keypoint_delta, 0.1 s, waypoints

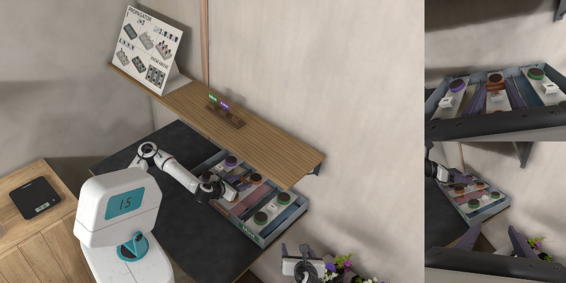R 292 1136 702, 7 57 82, 100 0 -8, 76. L 132 1159 1047, 66 43 62, 68 0 -73, 51. Base. Camera 2153, 0 66 75, 100 1 0

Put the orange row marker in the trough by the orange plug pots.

R499500501502500500502500498 L500496500497501503503502497 B500500500
